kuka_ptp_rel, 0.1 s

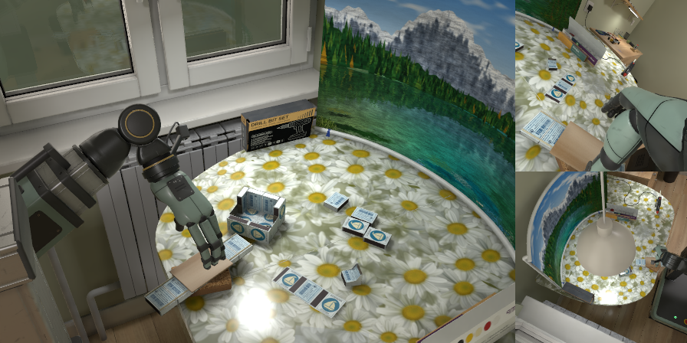R joints 78 113 15 15 -39 -104 70, 32 -439 873, -2 -1 -100, -94 -33 2, 96, tips 15 -8 124, 21 104 125, 4 103 126, -13 104 122. Torso joints 398. Camera -581 -272 1492, 73 -34 -60, -43 -90 -1

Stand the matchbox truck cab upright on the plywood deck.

PTP_REL {A1 0.03, A2 -0.06, A3 0.3, A4 0.3, A5 0.45, A6 1.05, A7 -1.97}
GRIP(75.9)
SET_thumb({thumb_x 0.0, thumb_y 3.7, thumb_z -0.2})
SET_index({index_x 0.0, index_y -3.5, index_z -0.5})
SET_middle({middle_x 0.0, middle_y -3.7, middle_z 0.0})
SET_ring({ring_x 0.0, ring_y -3.3, ring_z 0.1})
